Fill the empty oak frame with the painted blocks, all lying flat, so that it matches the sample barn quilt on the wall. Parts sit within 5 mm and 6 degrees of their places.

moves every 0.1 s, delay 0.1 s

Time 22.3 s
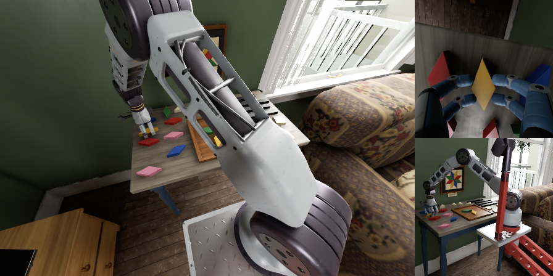C550 R425637375500600500450500587028t519477631i518520631m482520631r482480631e479515325

Rt500504500i500500499m500495500r500500499
R500500500t500500499i500499499m500499499r500501499
R500497500t500505497i500491495m500492495r500509495
R500492500t500510495i500483492m500484491r500517492
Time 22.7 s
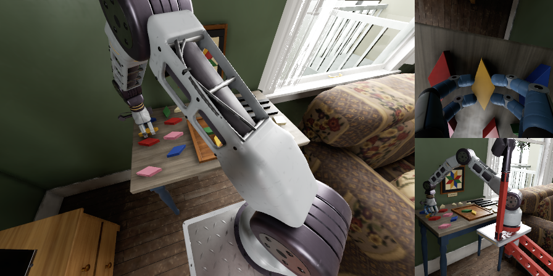C550 R425636375500600500450500587026t519478631i518520631m482519631r482480631e479515325

R502483500t500514492i500478488m500479487r500522487
R505476500500499500500
R514475502500495500500r500523487
R525480504500492500500
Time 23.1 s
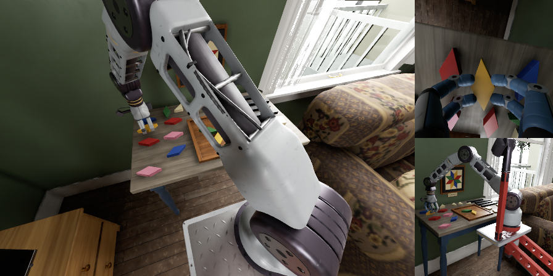C550 R426628375500600500449500586025t520479631i518519631m482518631r482479631e481511323

R540487505500488500500t499513493
R551494507500485500500
R558498508500483500500
R560500508500482500500
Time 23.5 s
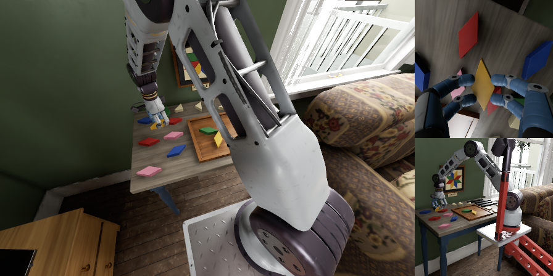C550 R445624378499600500433499574024t519479631i518519631m482518630r482479631e492502323

R561500508500481499500
R560500508500481499500
R560500508500482499500
R561500508500482499500
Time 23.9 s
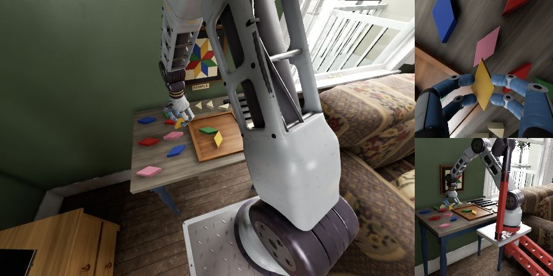C550 R472624382499600500415499553025t519478631i518519631m482518630r482479631e506496324

R561500508500481499500
R560500508500482500500
R558501508500482500500
R555501508501483499500
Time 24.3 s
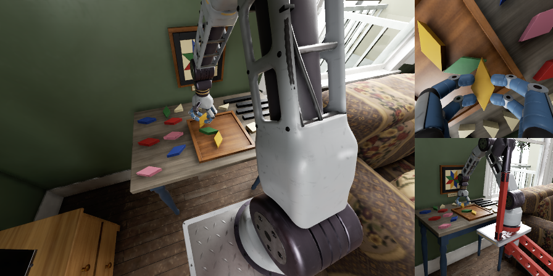C550 R498624386499600500404499527025t519478631i518519631m482518630r482479631e519492326

R545503505500487499500
R532504504500490499500
R518504503500494499500
R508503501
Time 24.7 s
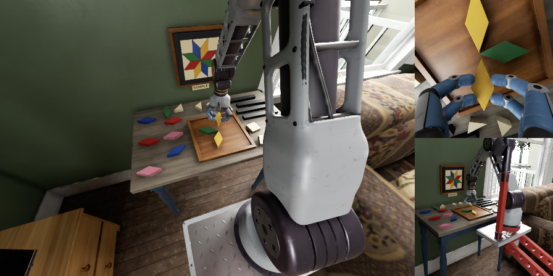C550 R516625388499600500400499509025t519478631i518519631m482518630r482479631e529491328

hold
hold
Rt499514491m500480488
hold
hold
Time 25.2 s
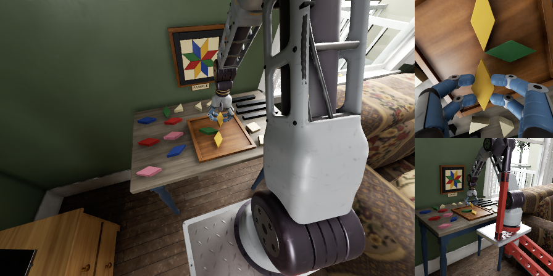C550 R517626388500600500400500508025t519478631i518519631m482518630r482479631e530491329

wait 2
R499501499
R499503498
R498506497
R498509497
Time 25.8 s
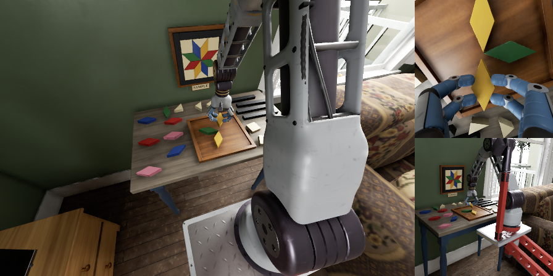C550 R516626388500600500400500508025t519478631i518519631m482518631r482480631e529491329

R499511498
R499512499
R499511499500501500500
R500510500
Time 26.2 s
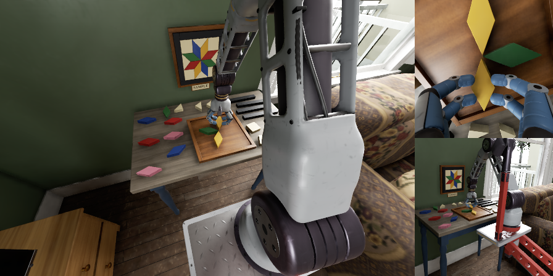C550 R516631387500600500400500508025t519478631i518519631m482518631r482480631e529493331

R500507500
R500504500
hold
hold
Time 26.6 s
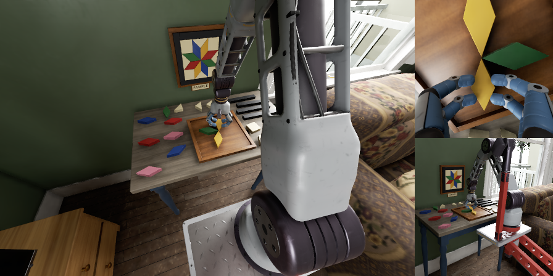C550 R516634387500600500400500509025t519478631i518519631m482518631r482480631e528495333

hold
Rt500507496i500488495m500489495r500512495
R500500500t500501500i500499500m500499500r500501500
Rt500499500i500501500m500501500r500499500
R500499500
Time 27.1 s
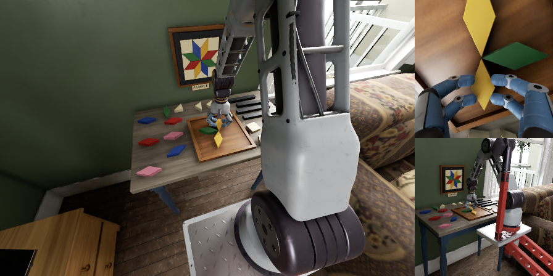C550 R516634387500600500400500509025t519478631i518519631m482518631r482480631e528495333

R499495500t500498500i500502500m500502500r500498500
R496491501500499500500t500497500i500503500m500504500r500497500
R487486505500498500500t500495500i500506500m500507500r500494500
R476482510500498500500t500492501i500509499m500510499r500492499
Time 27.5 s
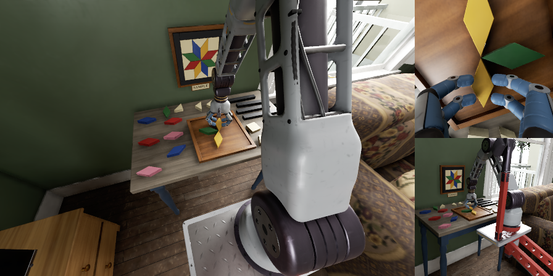C550 R515632387500600500400500509029t519476631i518521631m482520631r482478631e528494332

R462485514500496500500t500491503i500511501m500511501r500490501
R451491518500495500500t500492503i500510504m500511504r500490504
R445496521500494500500t500495503
R443498522500494501500m500504503
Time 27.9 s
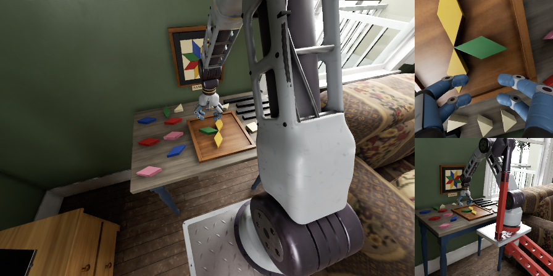C550 R499626393500600500400500503049t519467633i518532632m482532632r482468632e521495331

R442500522500494501500r500499501
R443500522500494500500
R442501522501494500500
R442501521501494501500
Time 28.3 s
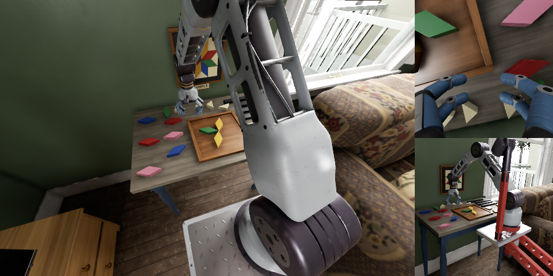C550 R474625402501600499400501494054t519465635i518535635m482536635r482464635e508505336

R444501521500494501500
R449502520500495501500
R458504516501496501500
R469505511501497500500
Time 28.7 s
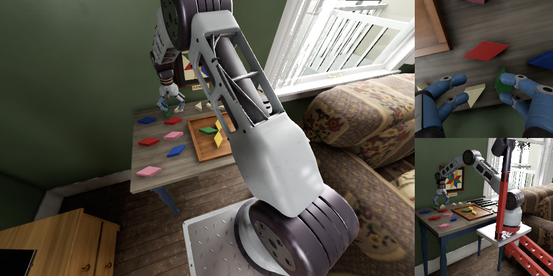C550 R450626411500600500401500485055t519464635i518535635m482536635r482464635e495519341

R483505506500498500500
R492503503
hold
R500501500
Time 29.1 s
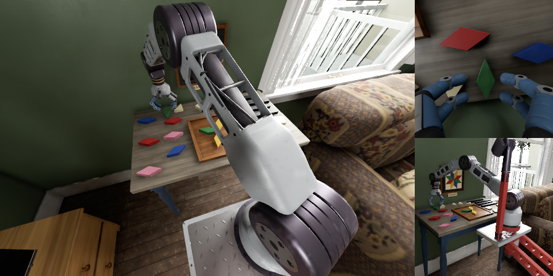C550 R440627414500600500402500482055t519464635i518535635m482536635r482464635e490527343

hold
hold
hold
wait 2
R499502501500499500500t500504496i500496496m500496496r500504496
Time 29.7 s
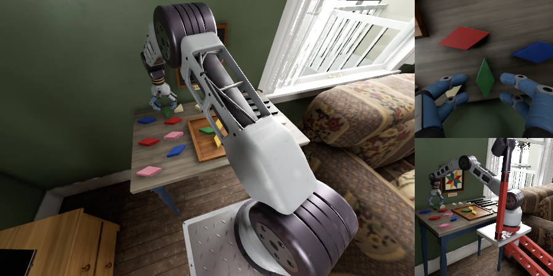C550 R440627414500600500402500482055t519464635i518535635m482536635r482464635e490527343

R498505501t500506496i500495496m500495496r500505496
R498509502500499500500i500495496m500495496r500505496
R498512502500498500500i500496498m500496498r500504498
R499515502t500500499i500496499m500496499r500503499
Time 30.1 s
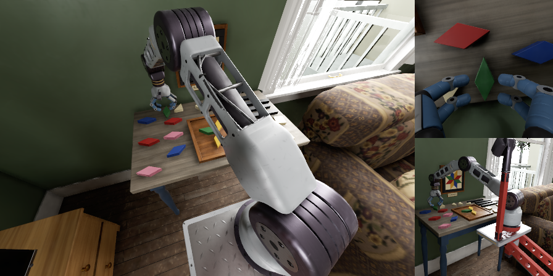C550 R440630415500600500402500480044t519470631i518530631m482531631r482469631e489528344

R500515501t500500499i500495500m500495500r500505500
R500512500t500501500i500495500m500495500r500505500
R500507499t500504500i500495500m500495500r500505500
Rt500506500i500495500m500495500r500505500
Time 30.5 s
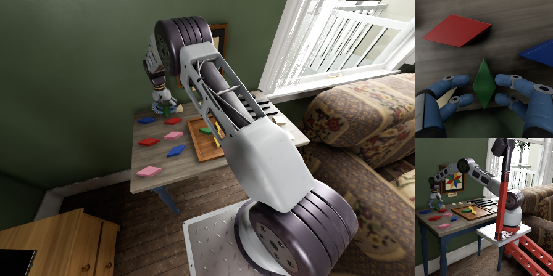C550 R439636415500600500402500480038t519471630i518525630m482526631r482474631e488532346

R500501500i500495500m500495500r500505500
Rt500504500i500495500m500495500r500505500
Rt500503500i500495500m500495500r500505500
Rt500503500i500495500m500495500r500505500
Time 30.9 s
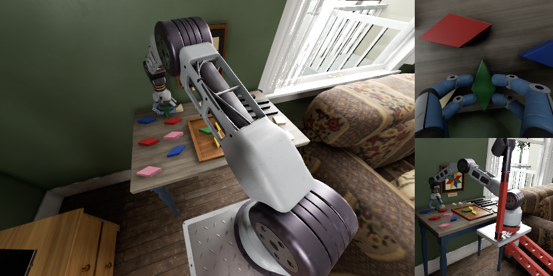C550 R439636415500600500402500480027t519476630i518520630m482520631r482480631e488532346

Rt500504500i500501500m500500499r500500499
Rt500504500m500500499r500500499
R500500500t500501499i500496498m500495498r500505498
R500496500t500506497i500487494m500487495r500513495
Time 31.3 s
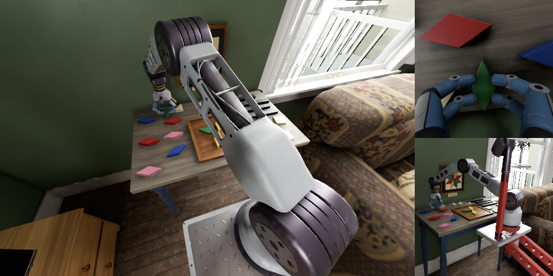C550 R440636415500600500402500480025t519480631i518520631m482520631r482480631e488532346

R500490500t500508495i500482491m500482491r500516492
R502482499500501500500t500509495i500483492r500517491
R506476498500504500500t500510495r500518490
R516476493500510500500r500519490
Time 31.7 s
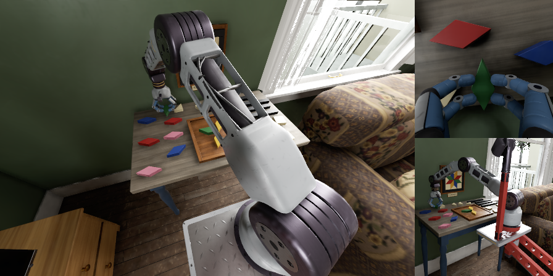C550 R440631415500600500402500481024t519479631i518519631m482519631r482479631e489530345

R527481487500516500500t499510494i500483491
R540488480500523500500i500482491m500482491r500520489
R551495475500530500500t499511494
R557499473500533500500t500512493i500481489m500481489r500521488
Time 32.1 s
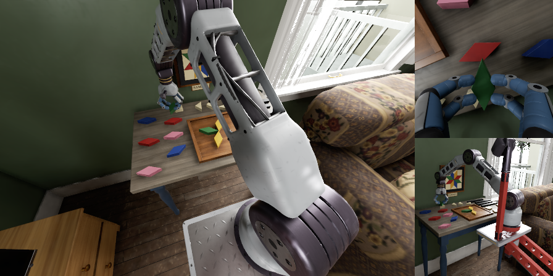C550 R454624408500600500400500510024t518479631i518519631m482519631r482479631e496516340

R557500473499534500500t500513492i500479487m500479487r500522486
R557500473499534500500t500514492i500478487m500478487r500523486
R558500472499534500500
R558499472499534499500
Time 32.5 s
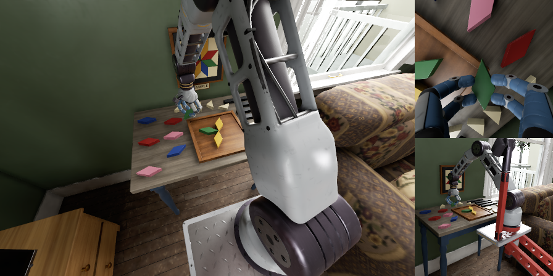C550 R480624396499600500419499558024t518479631i518519631m482519631r482480631e510501333

R557499472499534499500
R557500472500534499500
R558500473500534499500
R556501473499533500500
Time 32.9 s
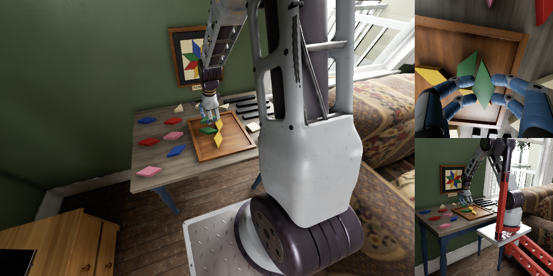C550 R505624384500600500459499591025t518479631i518519631m482519632r482480631e523491326

R553502474499531500500
R543503479500525499500
R532504485500519499500
R519504491500511499500
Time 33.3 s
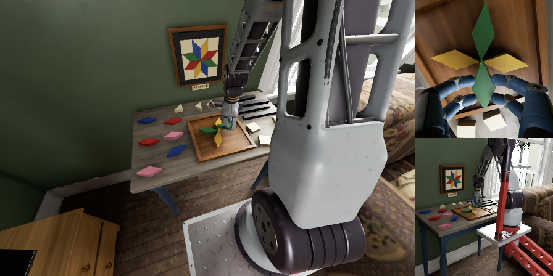C550 R526625375499600500500500600025t518479631i518519631m482519632r482480631e534486321

R508503496500505500500
R502501499
R501500500499500499500
hold
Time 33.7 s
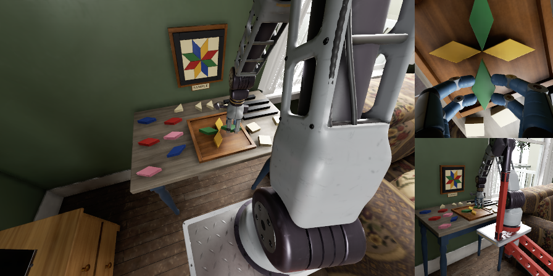C550 R530626373499600500508500600025t518479631i518519631m482519632r482480631e537485320

hold
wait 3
R499501500
R497502500500501500500
R496505500
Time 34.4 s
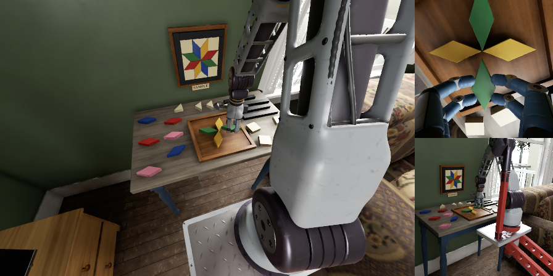C550 R530626373500600500508500600025t518479631i518519631m482520632r482480631e536485321

R495508500501502501500
R496510500
R498511500
R500512500
